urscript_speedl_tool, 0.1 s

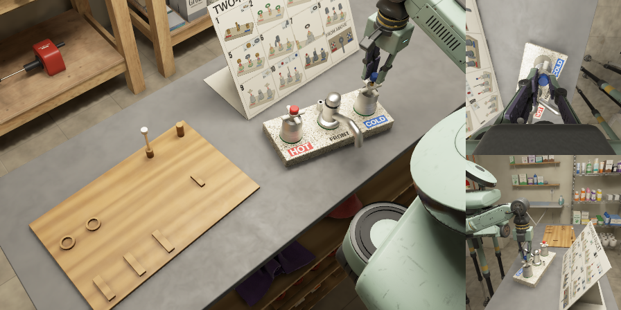R 320 789 823, 0 100 0, 66 0 -76, 19. Base. Camera 943, -1 80 60, 100 1 0

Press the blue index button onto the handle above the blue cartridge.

speedl(in_tool([-0.003, -0.002, 0.015, 0.00, 0.00, 0.00]), a=5)
rq_move(232)
set_base([0.000, 0.000, 0.00])
